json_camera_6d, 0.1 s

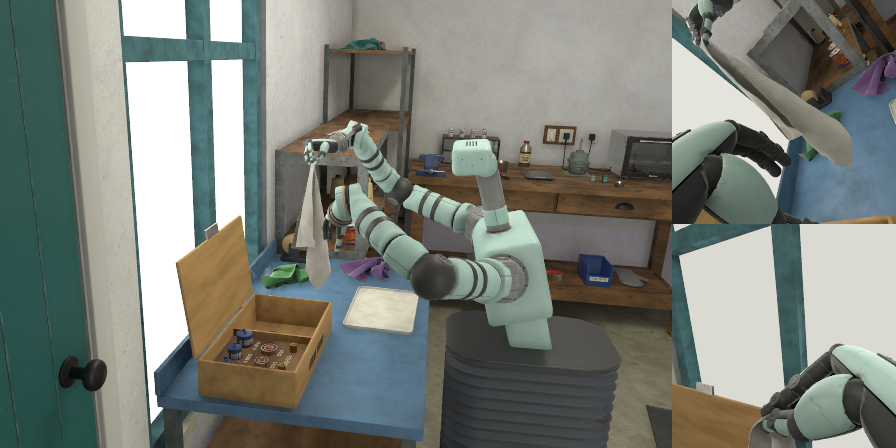R -69 -179 1684, -23 75 -62, -95 -30 -1, 0, tips 13 33 105, 18 39 104, 6 38 106. L -8 47 1516, -12 85 51, 33 52 -79, 53, tips 13 -7 105, 18 -72 106, 3 -72 105. Base. Camera 758, 3 -96 -28
{"right": {"position": [-0.069, -0.179, 1.684], "rotation": [0.189, -0.590, -0.785, -0.955, -0.297, -0.007], "gripper": 0.000, "thumb": [0.013, 0.033, 0.105], "index": [0.018, 0.039, 0.104], "middle": [0.006, 0.038, 0.106]}, "left": {"position": [-0.008, 0.047, 1.516], "rotation": [0.936, -0.072, 0.344, 0.329, 0.516, -0.790], "gripper": 0.053, "thumb": [0.013, -0.007, 0.105], "index": [0.018, -0.072, 0.106], "middle": [0.003, -0.072, 0.105]}, "base": [0.000, 0.000, 0.000]}

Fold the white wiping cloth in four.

{"right": {"position": [-0.069, -0.179, 1.684], "rotation": [0.189, -0.590, -0.785, -0.955, -0.297, -0.006], "gripper": 0.000, "thumb": [0.015, 0.057, 0.094], "index": [0.016, 0.027, 0.099], "middle": [0.004, 0.031, 0.101]}, "left": {"position": [-0.008, 0.047, 1.516], "rotation": [0.936, -0.072, 0.344, 0.329, 0.516, -0.790], "gripper": 0.053, "thumb": [0.013, -0.006, 0.105], "index": [0.018, -0.072, 0.106], "middle": [0.003, -0.073, 0.105]}, "base": [0.000, 0.000, 0.000]}
